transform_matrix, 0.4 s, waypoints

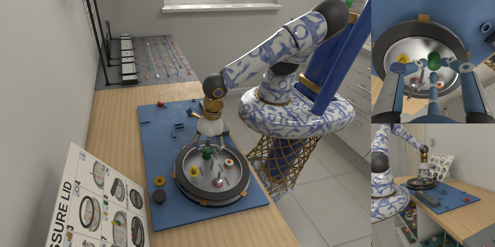R 457 220 88, 0 1 -100, -100 -9 0, 29, tips 0 -21 146, 20 12 147, -19 13 146. Base. Camera 675 701 639, -20 -74 -64, -97 25 3
matrix: 0.095 -0.996 0.001 0.457 -0.995 -0.095 0.009 0.220 -0.008 -0.002 -1.000 0.088; gripper: 0.029; thumb: 0.000 -0.021 0.146; index: 0.020 0.012 0.147; middle: -0.019 0.013 0.146
base: 0.000 0.000 0.000

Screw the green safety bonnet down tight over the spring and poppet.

matrix: 0.838 -0.545 -0.001 0.455 -0.545 -0.838 0.007 0.220 -0.005 -0.006 -1.000 0.093; gripper: 0.033; thumb: 0.000 -0.025 0.146; index: 0.022 0.012 0.146; middle: -0.021 0.013 0.146
